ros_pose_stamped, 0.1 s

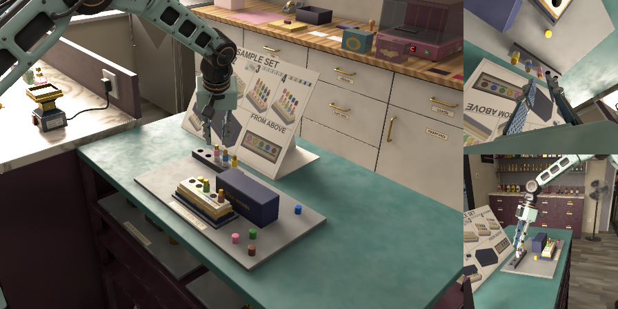R 675 167 109, 19 29 -94, -84 54 0, 28. Camera 90 -673 645, 52 69 -50, 80 -60 1
pose: {position: {x: 0.6754, y: 0.1667, z: 0.1093}, orientation: {x: -0.470, y: 0.864, z: 0.084, w: 0.158}}
gripper: {position: 0.0277}

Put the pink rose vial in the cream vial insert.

pose: {position: {x: 0.6763, y: 0.1670, z: 0.0973}, orientation: {x: -0.470, y: 0.864, z: 0.084, w: 0.158}}
